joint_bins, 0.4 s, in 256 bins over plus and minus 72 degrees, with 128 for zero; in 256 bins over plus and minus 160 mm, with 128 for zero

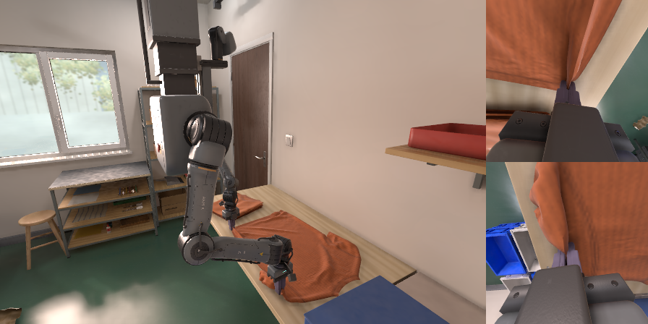R joints -20 8 3 95 -29 -73 -68, 288 -273 814, 1 0 -100, 100 10 1, 7. L joints 57 42 -122 93 -34 -28 51, 302 252 814, 3 -1 -100, -99 -11 -3, 4. Torso joints 632. Base. Camera -182 -924 1587, 42 87 -27, 90 -44 -2

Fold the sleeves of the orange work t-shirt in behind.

128 128 128 128 128 128 128 14 129 127 129 126 127 130 128 0 128 128 128 128
